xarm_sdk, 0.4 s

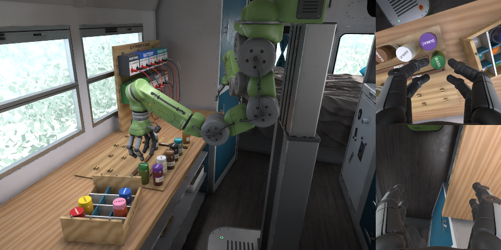R 149 -591 172, 0 0 -100, 100 2 0, 126, tips 18 -74 147, 18 74 147, -18 74 147, -18 -74 147. L 475 154 141, 0 -1 -100, 44 90 0, 35, tips 19 25 146, 18 -25 147, -18 -25 147, -18 26 146. Base. Camera 165 1061 634, 13 -92 -37, -99 -15 0
right.set_servo_cartesian([149.3, -591.1, 172.2, -179.9, 0.1, 91.3])
right.set_gripper_position(850)
right.move_thumb(18.4, -73.9, 146.7)
right.move_index(18.4, 73.7, 146.7)
right.move_middle(-18.4, 73.7, 146.7)
right.move_ring(-18.4, -73.7, 146.7)
left.set_servo_cartesian([474.5, 153.6, 141.4, -179.8, 0.2, 153.9])
left.set_gripper_position(234)
left.move_thumb(18.6, 25.3, 146.5)
left.move_index(18.4, -25.4, 146.9)
left.move_middle(-18.4, -25.4, 146.8)
left.move_ring(-18.4, 25.5, 146.3)
base.move(0.0, 0.0, 0.0)

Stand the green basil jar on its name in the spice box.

right.set_servo_cartesian([151.1, -595.6, 168.6, -179.9, -0.2, 91.3])
right.move_ring(-18.4, -73.6, 146.7)
left.set_servo_cartesian([476.4, 149.0, 141.4, -180.1, 0.0, 153.9])
left.set_gripper_position(231)
left.move_thumb(18.5, 25.3, 146.1)
left.move_index(18.4, -25.3, 147.0)
left.move_middle(-18.4, -25.3, 146.8)
left.move_ring(-18.4, 25.7, 146.3)
base.move(-0.1, 1.3, 0.2)
